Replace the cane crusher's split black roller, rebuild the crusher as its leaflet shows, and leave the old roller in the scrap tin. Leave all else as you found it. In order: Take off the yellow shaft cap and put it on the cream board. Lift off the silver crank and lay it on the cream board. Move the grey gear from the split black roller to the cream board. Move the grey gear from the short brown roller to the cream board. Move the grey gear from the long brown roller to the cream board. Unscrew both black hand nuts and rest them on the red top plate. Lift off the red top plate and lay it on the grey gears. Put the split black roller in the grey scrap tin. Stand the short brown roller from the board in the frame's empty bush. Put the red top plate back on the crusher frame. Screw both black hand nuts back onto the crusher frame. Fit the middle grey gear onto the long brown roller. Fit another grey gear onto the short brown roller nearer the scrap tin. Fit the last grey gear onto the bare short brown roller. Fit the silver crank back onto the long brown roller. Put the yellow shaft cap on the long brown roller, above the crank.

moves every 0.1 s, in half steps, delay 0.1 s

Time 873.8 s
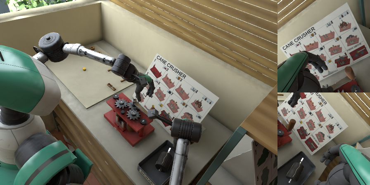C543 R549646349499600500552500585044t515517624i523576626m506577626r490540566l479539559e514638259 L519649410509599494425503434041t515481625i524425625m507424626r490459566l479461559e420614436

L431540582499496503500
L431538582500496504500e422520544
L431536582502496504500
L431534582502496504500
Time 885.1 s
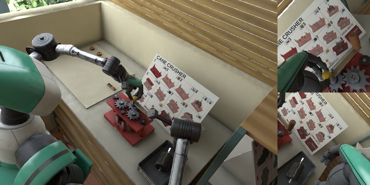C543 R549646349499600500552500585044t515517624i523576626m506577626r490540566l479539559e514638259 L509663419501600500409500458007t516462623i525434625m506445623r490457556l478459551e409621446

Lt502480491i496519494m501500500l500499499
Lt503479490i496519493m500501499
Lt504476488i495521492m500504498
Lt504473486i495523491m500506497
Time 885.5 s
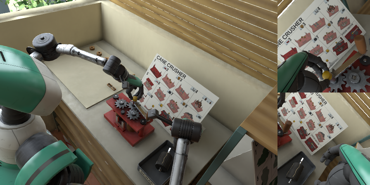C543 R549646349499600500552500585044t515517624i523576626m506577626r490540566l479539559e514638259 L509662419500600500409500458008t515462623i525434626m506443623r490457556l478458550e409621446

Lt503480491i497518494m500505498
Lt501493498i500506499m500501500
Lt500501500i501500500m500499500
Lt500501500i500499500m500498500
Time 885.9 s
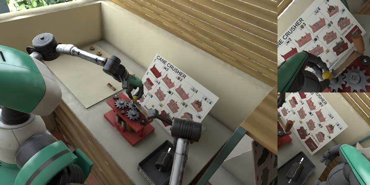C543 R549646349499600500552500585044t515517624i523576626m506577626r490540566l479539559e514638259 L509662419500600500409500458008t515462623i525434626m506444624r490457556l478458550e409621446

Lt500501500i500498500m500497500
Lt500501500i500498500m500497500
Lt500507500i500496499m500493500r500501502l500501501
R500500500 Lt500514501i499491499m500485501l501502503
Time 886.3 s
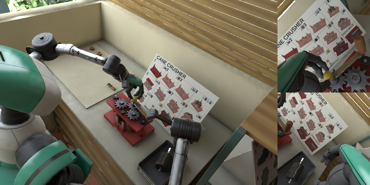C543 R549646349499600500552500585044t515517624i523576626m506577626r490540566l479539559e514638259 L509661419500600500409500458014t515465623i525430626m506441624r490457556l478458550e409621446

Lt500519501i499487500m500480501r500502506l501502506
Lt500520501i499485500m500481501r500501504l501501503
Lt500518500i499485500m501484500l501502503
Li499492500r500502503l501502503
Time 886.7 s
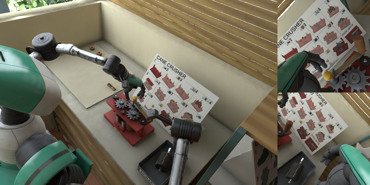C543 R549646349499600500552500585044t515517624i523576626m506577626r490540566l479539559e514638259 L509662419500600500409500458050t515484625i524417626m506420625r490459561l478460555e409621446

Li500498500r500502503
Li500502500r500501503
L498496501t500501500l500499501
L498476501
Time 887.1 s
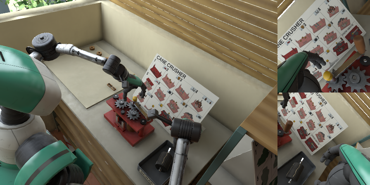C543 R549646349499600500552500585044t515517624i523576626m506577626r490540566l479539559e514638259 L509662419500600500409500458070t515495624i524410626m507411625r490461564l479462558e409621446

L493456504r500499501l500499501
L467444511500496500500e469470505
L436446521500490500500r500499501l500500501
L409458528500486500500
